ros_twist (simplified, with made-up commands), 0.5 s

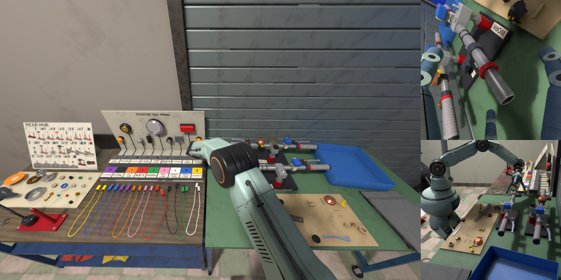R 556 56 125, -1 -85 -53, -1 53 -85, 142, tips 0 -81 147, 70 41 147, -71 41 147. Base. Camera 58 207 740, 77 -2 -64, -3 -100 0

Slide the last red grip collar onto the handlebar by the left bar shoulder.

twist: {linear: {x: 0.000, y: 0.000, z: 0.000}, angular: {x: 0.00, y: 0.00, z: 0.00}}
gripper: {position: 0.112}
thumb: {thumb_x: 0.000, thumb_y: 0.044, thumb_z: 0.011}
index: {index_x: -0.029, index_y: -0.017, index_z: 0.008}
middle: {middle_x: 0.028, middle_y: -0.017, middle_z: 0.008}
cmd_vel: {linear: {x: 0.000, y: 0.000}, angular: {z: 0.000}}
